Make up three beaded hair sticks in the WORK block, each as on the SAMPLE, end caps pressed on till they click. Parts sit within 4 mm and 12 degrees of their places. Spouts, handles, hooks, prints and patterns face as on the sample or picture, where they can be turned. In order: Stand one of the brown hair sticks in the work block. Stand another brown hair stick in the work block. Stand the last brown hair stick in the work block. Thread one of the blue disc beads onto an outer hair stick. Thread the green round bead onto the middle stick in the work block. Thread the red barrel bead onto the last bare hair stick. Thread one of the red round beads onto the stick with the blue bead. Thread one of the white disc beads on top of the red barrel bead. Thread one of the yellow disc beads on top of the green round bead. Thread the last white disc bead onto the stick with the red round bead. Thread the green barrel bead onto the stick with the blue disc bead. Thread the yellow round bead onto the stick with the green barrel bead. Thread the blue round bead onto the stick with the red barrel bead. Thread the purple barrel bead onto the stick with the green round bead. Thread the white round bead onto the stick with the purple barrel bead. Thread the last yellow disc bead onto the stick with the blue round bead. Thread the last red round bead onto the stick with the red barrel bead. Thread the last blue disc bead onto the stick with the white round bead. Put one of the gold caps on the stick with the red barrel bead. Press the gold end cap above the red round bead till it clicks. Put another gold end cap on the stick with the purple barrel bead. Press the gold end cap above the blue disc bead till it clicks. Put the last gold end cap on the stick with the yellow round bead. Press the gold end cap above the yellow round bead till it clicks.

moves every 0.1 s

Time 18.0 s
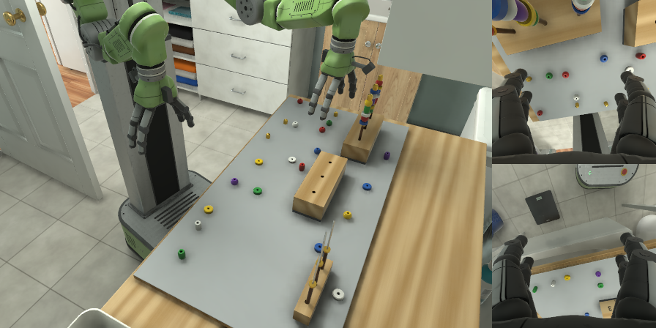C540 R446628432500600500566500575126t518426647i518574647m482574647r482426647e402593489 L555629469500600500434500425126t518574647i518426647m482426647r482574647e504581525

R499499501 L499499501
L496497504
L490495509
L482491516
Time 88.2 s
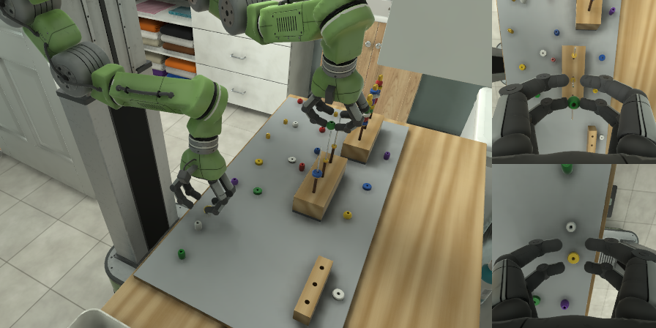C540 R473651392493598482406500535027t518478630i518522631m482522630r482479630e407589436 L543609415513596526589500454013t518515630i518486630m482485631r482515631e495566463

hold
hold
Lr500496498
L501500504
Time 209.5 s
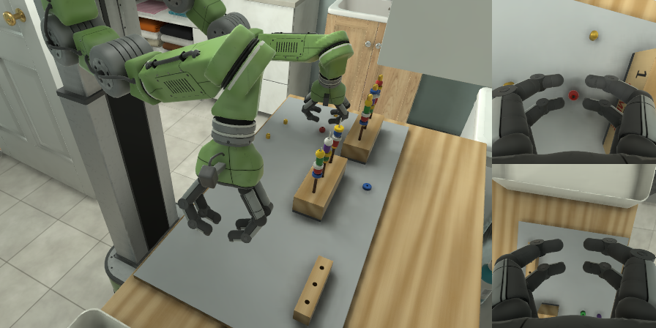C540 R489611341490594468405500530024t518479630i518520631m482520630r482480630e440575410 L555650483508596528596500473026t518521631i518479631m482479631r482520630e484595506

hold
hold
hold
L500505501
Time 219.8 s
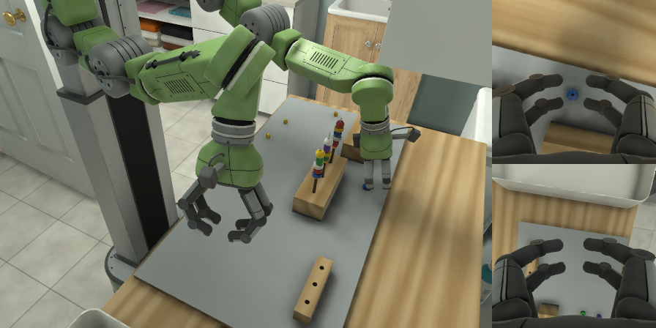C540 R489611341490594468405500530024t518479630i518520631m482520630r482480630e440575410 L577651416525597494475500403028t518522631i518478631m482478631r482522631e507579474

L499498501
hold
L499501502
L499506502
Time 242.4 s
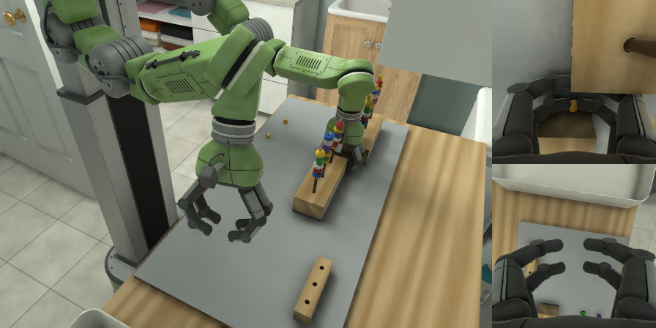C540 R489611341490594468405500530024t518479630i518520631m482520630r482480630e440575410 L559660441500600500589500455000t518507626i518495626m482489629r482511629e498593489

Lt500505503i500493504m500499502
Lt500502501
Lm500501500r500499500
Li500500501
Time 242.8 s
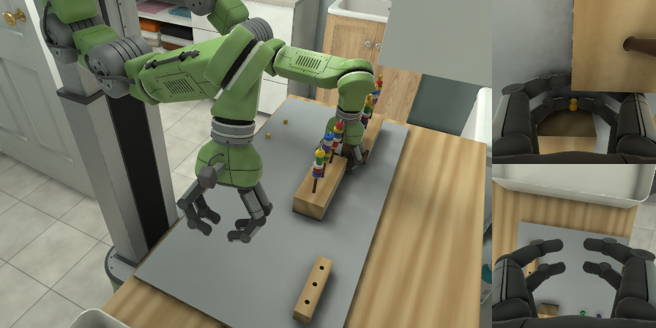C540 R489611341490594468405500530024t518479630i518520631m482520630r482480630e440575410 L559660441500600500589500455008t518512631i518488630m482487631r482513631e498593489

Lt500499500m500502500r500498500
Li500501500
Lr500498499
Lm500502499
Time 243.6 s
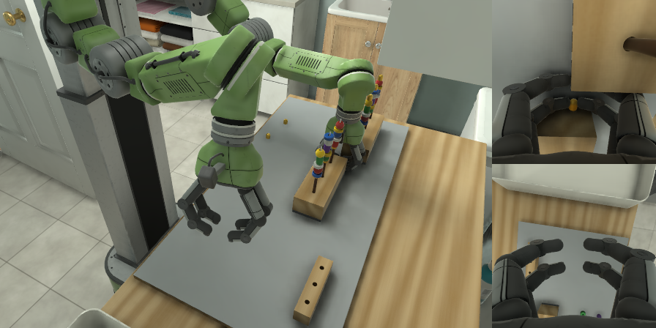C540 R489611341490594468405500530024t518479630i518520631m482520630r482480630e440575410 L559660441500600500589500455007t518511631i518489631m482488631r482513631e498593489

L499499501m500503498
L498494502r500497498
L496488503r500496498
L492481504
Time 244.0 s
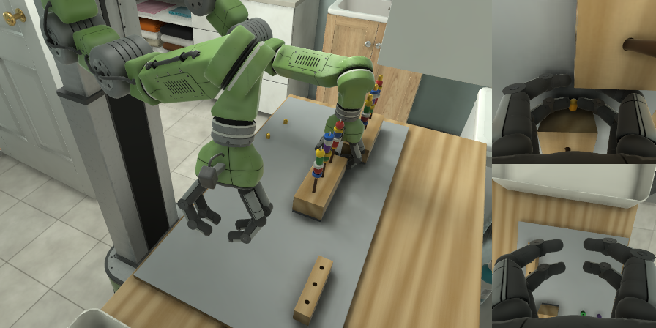C540 R489611341490594468405500530024t518479630i518520631m482520630r482480630e440575410 L558658441500600500589500455006t518511631i518489631m482488631r482512631e497593490

L487477507
L480471511501501500500
L474466515503502499500m500504498r500496498
L475471515507504497500
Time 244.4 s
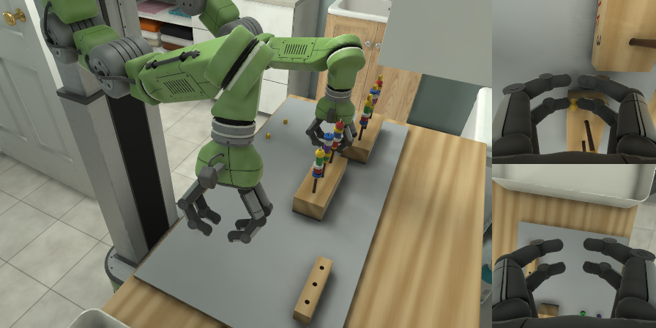C540 R489611341490594468405500530024t518479630i518520631m482520630r482480630e440575410 L550646446502600502589499454006t518511631i518489631m482488631r482512631e491594494

L480480514511507494500
L482485513514509493500
L482486512515510492500
L481486513514510491500r500495498
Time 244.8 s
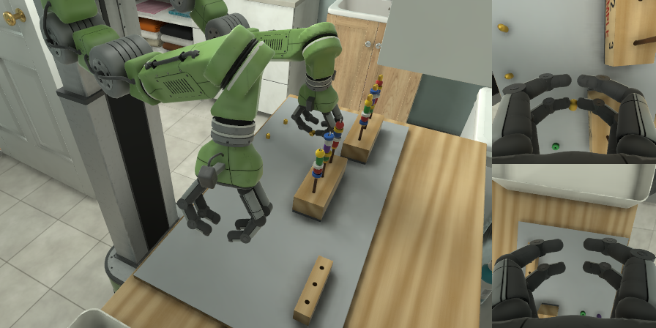C540 R489611341490594468405500530024t518479630i518520631m482520630r482480630e440575410 L542638452514597519582499443006t518511631i518489631m482488631r482512631e482592496

L481486513513509491500
L481486514513509491500m500505498r500495497
L481486514513509490500
L482487514512509489500
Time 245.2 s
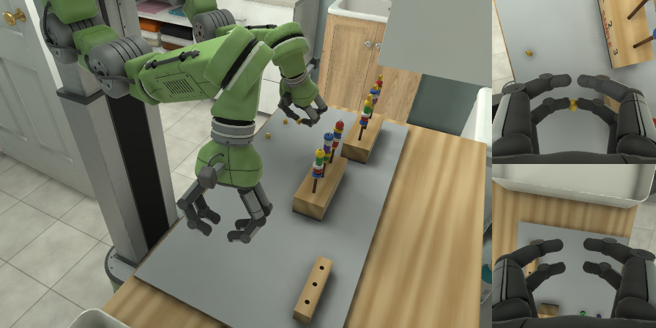C540 R489611341490594468405500530024t518479630i518520631m482520630r482480630e440575410 L535632458531589533574499432006t518511631i518489631m482488631r482512631e473590500

L484487514512509489500
L492489513512509489500
L501493511511509488500
L511500505510509488500m500505497
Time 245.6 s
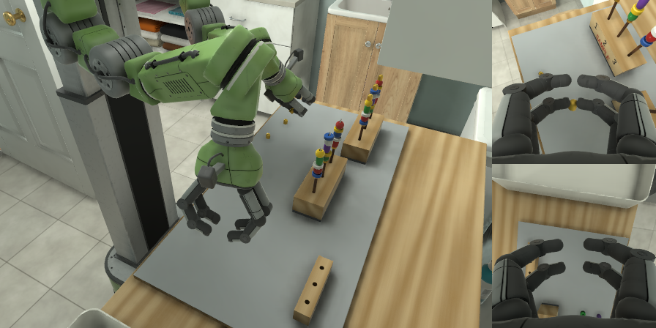C540 R489611341490594468405500530024t518479630i518520631m482520630r482480630e440575410 L532627463551576541563500423006t518511631i518489631m482488631r482512630e467591506

L518507498510509487500
L519512494509509487500m500506497
L517516494508509487500
L512519496508510486500
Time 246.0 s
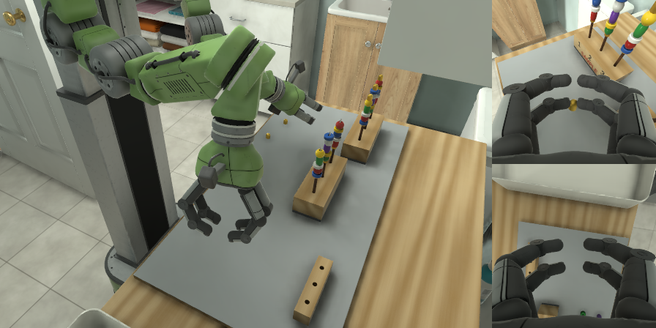C540 R489611341490594468405500530024t518479630i518520631m482520630r482480630e440575410 L540631461569558543553500415006t518511631i518489631m482488630r482512630e466596505

L508521497507510486500
L505524498506510485500r500495498
L502524498506510485500
L500526500506509486500
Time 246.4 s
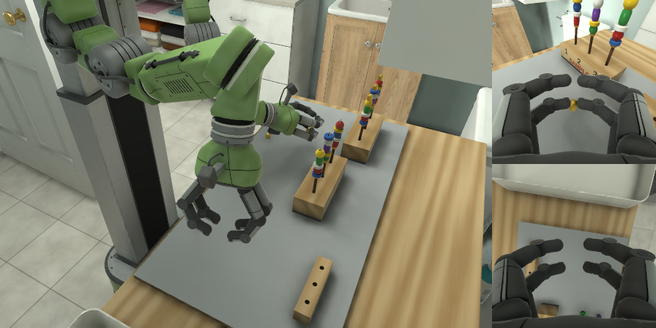C540 R489611341490594468405500530024t518479630i518520631m482520630r482480630e440575410 L543639460584539538541500409006t518511631i518489631m482488630r482512631e465602507

L499528500504509488500
L499527500502506492500
L498524501
L499515501
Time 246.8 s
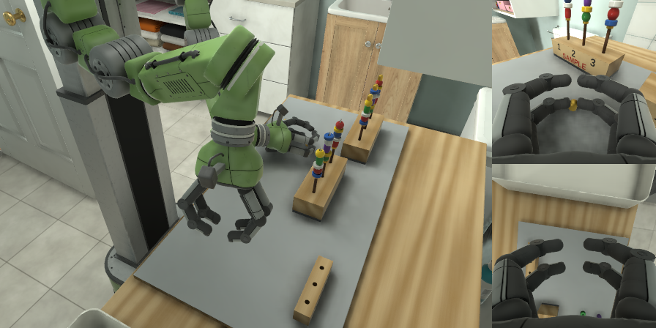C540 R489611341490594468405500530024t518479630i518520631m482520630r482480630e440575410 L543651459592524531532500405006t518511631i518489631m482488630r482512631e464605507

hold
hold
L499500502m500506498
hold
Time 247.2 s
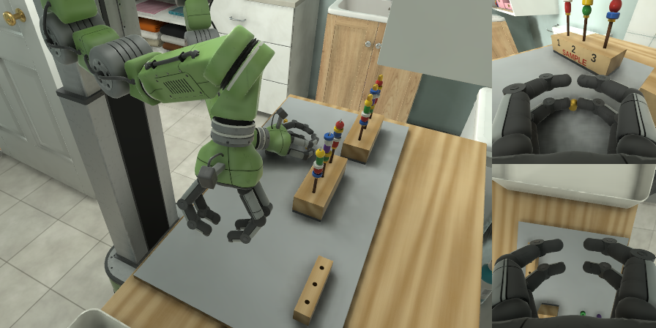C540 R489611341490594468405500530024t518479630i518520631m482520630r482480630e440575410 L543653459592524531532500405006t518511631i518489631m482488631r482512631e464606506

Lr500494497
hold
hold
hold
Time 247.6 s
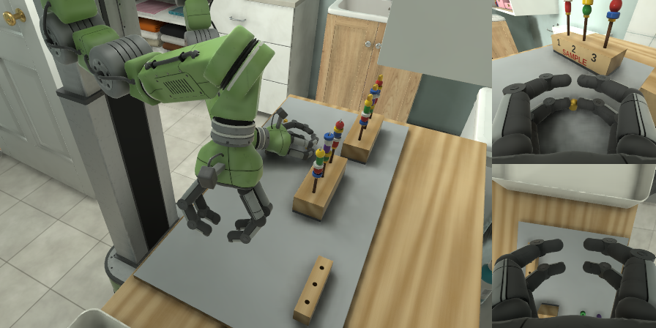C540 R489611341490594468405500530024t518479630i518520631m482520630r482480630e440575410 L543653459592524531532500405006t518511631i518489631m482488631r482512631e464606507

L500501502t500505500i500495500m500500497r500499497
Lt500506500i500494500m500498497r500501497
Lt500505500m500497498r500502498
Lm500497499r500502499
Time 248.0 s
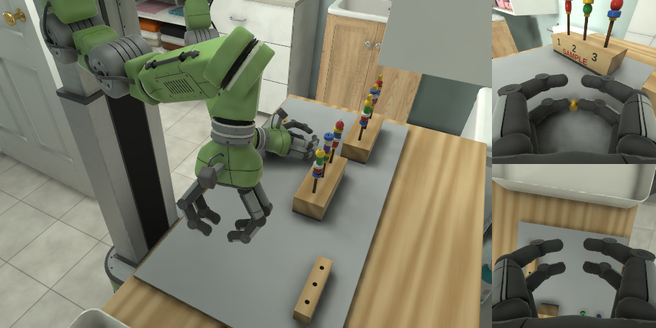C540 R489611341490594468405500530024t518479630i518520631m482520630r482480630e440575410 L543653459592524531532500405017t518517631i518484631m482486629r482514628e464606507

Lm500497501r500503500
Lm500497502r500503502
hold
hold
L499489500r500501501
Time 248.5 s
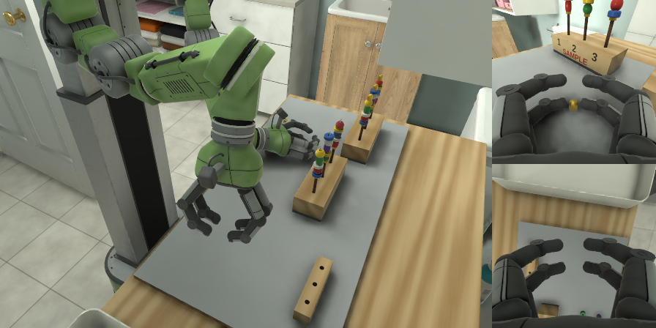C540 R489611341490594468405500530024t518479630i518520631m482520630r482480630e440575410 L543653459592524531532500405019t518517631i518483631m482483630r482517630e464606507

L500481500500500501500
L501484501498496505500
L501493503496491510500
L501497502495490512500
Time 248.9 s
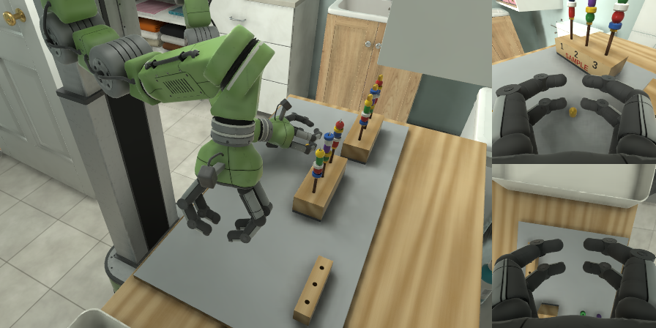C540 R489611341490594468405500530024t518479630i518520631m482520630r482480630e440575410 L544648459589530534536500407019t518517631i518483631m482483630r482517631e465604507

L501499502494489513500
L501499502493489513500
L501499502493489513500
L501499502492489513500
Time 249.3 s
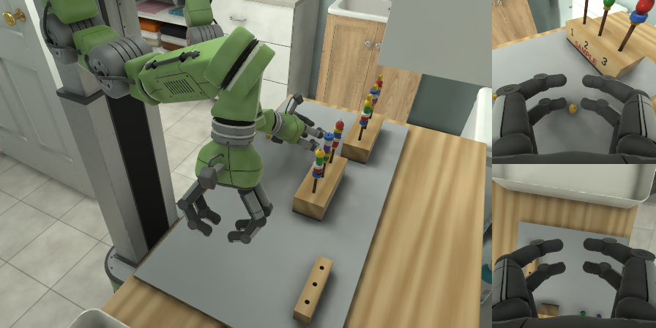C540 R489611341490594468405500530024t518479630i518520631m482520630r482480630e440575410 L544648460573552545552500415019t518517631i518483631m482483630r482517631e468601502

L501500503492489512500
L500500503492489511500
L500499503491490511500
L500500503490490511500
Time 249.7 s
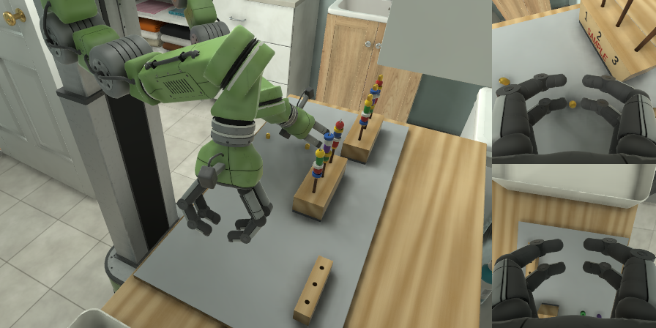C540 R489611341490594468405500530024t518479630i518520631m482520630r482480630e440575410 L544649461555569547565500424019t518517631i518483631m482483630r482517631e472598499

L500500503490489511500
L500500503490489510500
L500500504489489510500
L499500504488489509500
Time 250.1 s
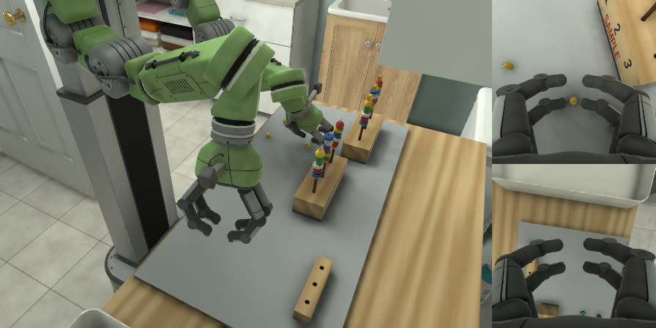C540 R489611341490594468405500530024t518479630i518520631m482520630r482480630e440575410 L543650462535583542577500436019t518517631i518483631m482483630r482517631e476596498

L499500503488489509500
L499501503489489508500
L499501503489490507500
L499500503491492506500
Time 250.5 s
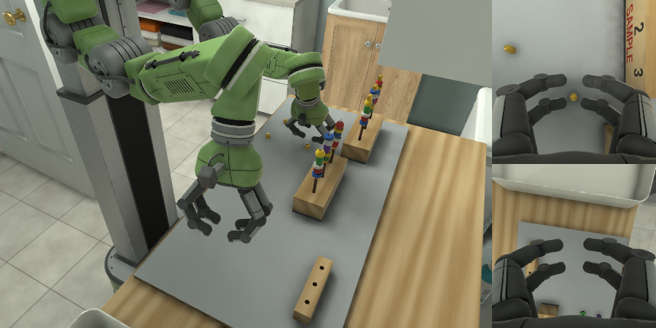C540 R489611341490594468405500530024t518479630i518520631m482520630r482480630e440575410 L543650462519593531586500449019t518517631i518483631m482483630r482517631e479596500

L499499502493494504500
hold
hold
hold
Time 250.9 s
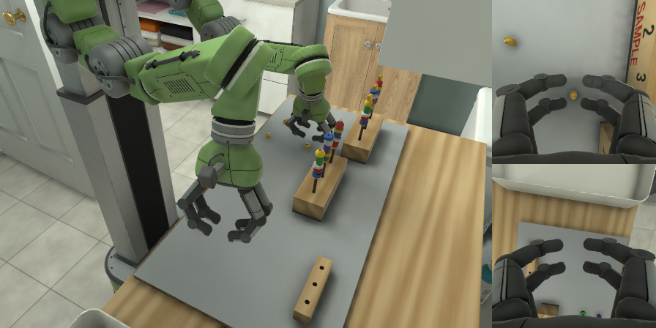C540 R489611341490594468405500530024t518479630i518520631m482520630r482480630e440575410 L542650462514595526589500454019t518517631i518483631m482483630r482517631e479596501

L500506501
L500512501
L499514501
L500513501499500500500
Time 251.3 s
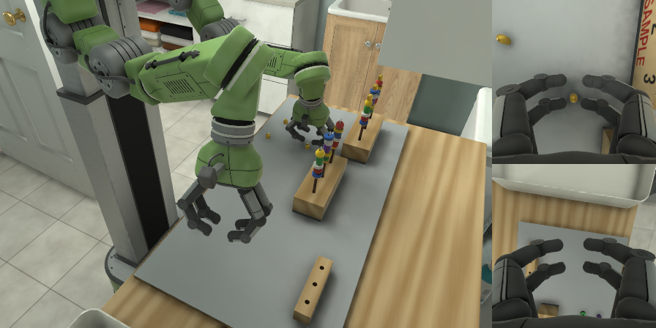C540 R489611341490594468405500530024t518479630i518520631m482520630r482480630e440575410 L542654463514595527589500454019t518517631i518483631m482483630r482517631e479598501

L499512501
L499509501
L499505501
hold
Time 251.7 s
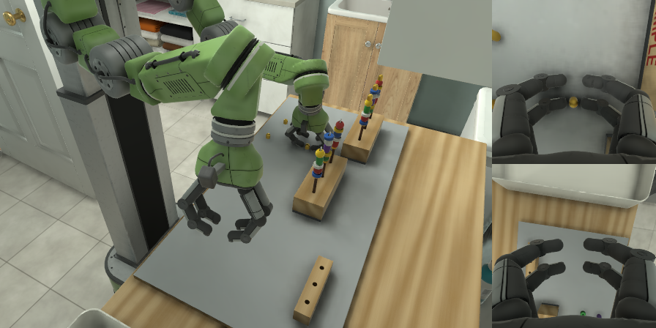C540 R489611341490594468405500530024t518479630i518520631m482520630r482480630e440575410 L542659462513596526589500454019t518517631i518483631m482483630r482517631e479599501

hold
Lt500497500i500503500m500502500r500497500
Lt500495500i500505500m500505500r500495500
Lt500495500i500505500r500495500
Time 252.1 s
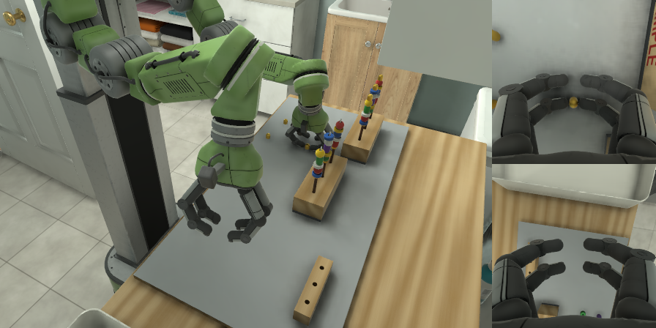C540 R489611341490594468405500530024t518479630i518520631m482520630r482480630e440575410 L542659463514596526589500454012t518514631i518486631m482486630r482514630e479599501

Lt500501500i500501499m500501500r500499500
Lt500496497i500508495m500507496r500492496
Lt500490493i500516490m500516490r500484490
Lt500485490i500521485m500522484r500478484
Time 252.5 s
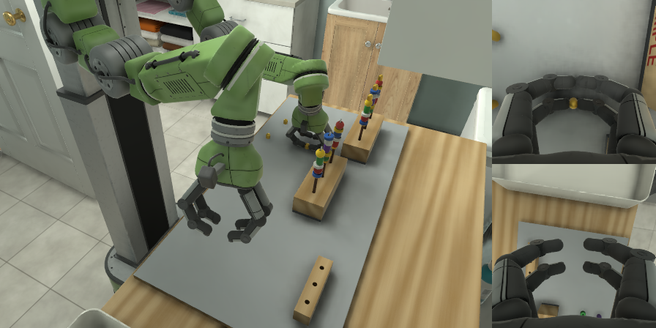C540 R489611341490594468405500530024t518479630i518520631m482520630r482480630e440575410 L542659463514596526589500454000t518508626i518495625m482488629r482511629e479599501

Lt500491495i500513491m500520487r500481487
Lt500504505i500493505m500501502r500500502
Lt500505505
Li500493504m500501502r500500502
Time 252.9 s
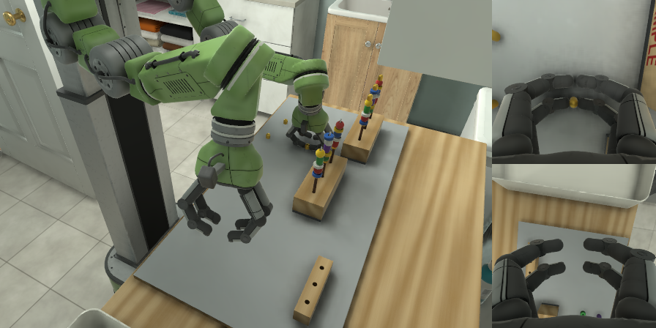C540 R489611341490594468405500530024t518479630i518520631m482520630r482480630e440575410 L542659462514596526589500454004t518511630i518490630m482487631r482513631e479599501

Li500497502
hold
L500499501m500502500r500498500
L500493501
L500485501r500497499
